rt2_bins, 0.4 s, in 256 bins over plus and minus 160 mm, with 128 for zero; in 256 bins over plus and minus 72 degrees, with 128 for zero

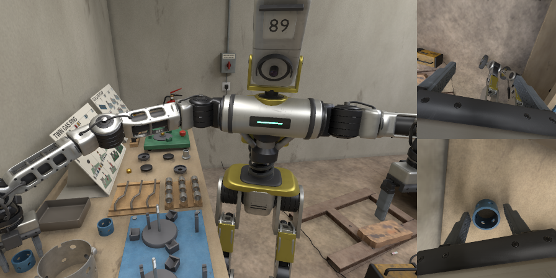R 454 -614 24, 0 1 -100, -77 64 1, 63. L 290 310 205, 0 0 -100, 27 -96 0, 110. Base. Camera 803 -48 571, -90 -18 -40, -20 98 1

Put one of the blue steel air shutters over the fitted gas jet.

0 129 129 128 128 128 128 174 128 128 128 128 128 128 0 128 128 128
